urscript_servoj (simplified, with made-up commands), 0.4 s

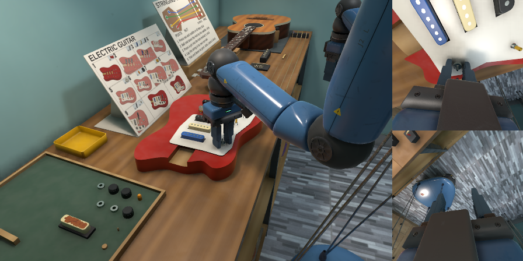R joints 32 -4 116 0 -112 -29, 355 -386 114, 1 0 -100, -5 -100 0, 60. L joints -13 0 103 0 -103 -2, 428 139 65, 0 0 -100, -25 -97 0, 27. Torso joints 771. Base. Camera 8 630 529, 61 -57 -55, -70 -71 -4
right: servoj([0.5559, -0.0613, 2.0234, 0.0036, -1.9574, -0.5028])
right: rq_move(92)
left: servoj([-0.2183, 0.0062, 1.7930, -0.0020, -1.8005, -0.0391])
left: rq_move(182)
set_torso([0.771])
set_base([0.000, 0.000, 0.0000])

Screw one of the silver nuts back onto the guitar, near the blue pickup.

left: servoj([-0.2183, 0.0067, 1.7909, -0.0019, -1.7992, -0.0275])
left: rq_move(255)
set_base([0.000, 0.000, -0.0001])
